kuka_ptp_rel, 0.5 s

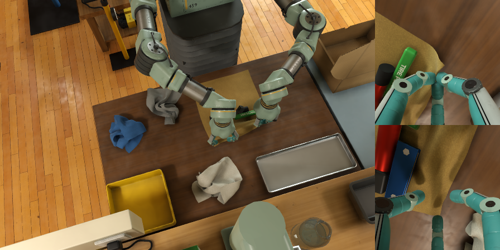R joints 100 11 -119 64 135 -83 77, 607 -82 830, 0 0 -100, 100 -10 0, 43, tips 0 -30 146, 26 15 146, -25 15 147. L joints 87 17 -90 70 121 -107 -32, 592 90 834, 0 0 -100, 50 87 0, 0, tips 0 6 147, 7 -7 147, -7 -4 142. Torso joints 280. Base. Camera 1037 -252 1953, -42 5 -91, 27 96 -7

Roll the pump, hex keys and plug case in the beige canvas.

R: PTP_REL {A1 -0.95, A2 -0.30, A3 -0.04, A4 -0.76, A5 -0.63, A6 0.56, A7 -0.23}
R: GRIP(42.9)
L: GRIP(20.5)
